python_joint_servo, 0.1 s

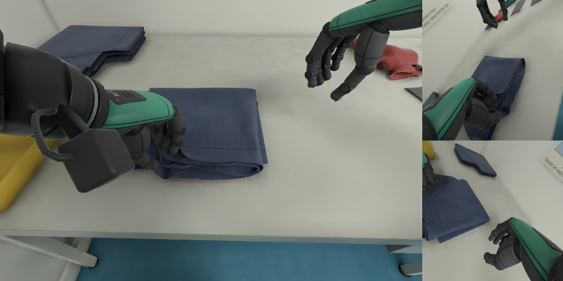R joints 141 70 -95 121 95 -70 25, 531 -186 901, -1 0 -100, 88 48 -1, 26, tips 14 26 125, 20 67 125, 4 67 126, -13 68 121, -28 70 109. L joints 106 61 -67 142 72 -76 46, 446 78 829, 5 0 -100, -82 58 -4, 24, tips 15 -27 124, 21 -67 125, 4 -66 125, -13 -67 122, -28 -69 109. Torso joints 67. Base. Head 0 26. Camera 261 0 1073, 66 0 -75, 0 -100 0
right.servo_j([2.465, 1.222, -1.655, 2.111, 1.655, -1.216, 0.438])
right.gripper.move(0.026)
right.move_thumb(0.014, 0.026, 0.125)
right.move_index(0.020, 0.067, 0.125)
right.move_middle(0.004, 0.067, 0.126)
right.move_ring(-0.013, 0.068, 0.121)
right.move_little(-0.028, 0.070, 0.109)
left.servo_j([1.848, 1.058, -1.175, 2.482, 1.251, -1.335, 0.811])
left.gripper.move(0.024)
left.move_thumb(0.015, -0.027, 0.124)
left.move_index(0.021, -0.067, 0.125)
left.move_middle(0.004, -0.066, 0.125)
left.move_ring(-0.013, -0.067, 0.122)
left.move_little(-0.028, -0.069, 0.109)
torso.move(0.067)
base.move(0.000, 0.000, 0.000)
head.move(0.001, 0.449)

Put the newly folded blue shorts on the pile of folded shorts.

right.servo_j([2.460, 1.182, -1.658, 2.086, 1.628, -1.217, 0.489])
right.gripper.move(0.027)
right.move_index(0.020, 0.068, 0.126)
right.move_middle(0.004, 0.068, 0.126)
right.move_little(-0.028, 0.070, 0.110)
left.servo_j([1.874, 1.090, -1.128, 2.473, 1.359, -1.358, 0.777])
left.gripper.move(0.025)
left.move_little(-0.027, -0.068, 0.110)
